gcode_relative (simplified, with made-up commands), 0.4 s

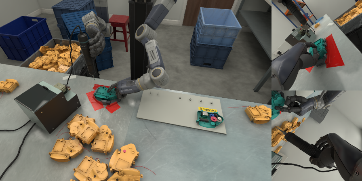R 536 -105 250, 98 -17 -9, 17 98 -4, 36, tips 19 22 125, 21 73 126, 4 72 126, -13 71 122, -27 67 109. L 552 24 18, 7 -36 -93, -17 91 -37, 0, tips 32 -78 95, 29 -110 121, 5 -40 64, -10 -37 59, -22 -37 54. Base. Camera 1067 217 611, -69 -15 -71, -22 98 0

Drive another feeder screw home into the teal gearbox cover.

T1 G91 G1 X37.6 Y-54.9 Z24.7 A-0.1 B0.3 C0.0 S20.3
T2 G91 G1 X0.2 Y-0.3 Z-0.2
T2 M100 (index) 0.4 1.5 0.6
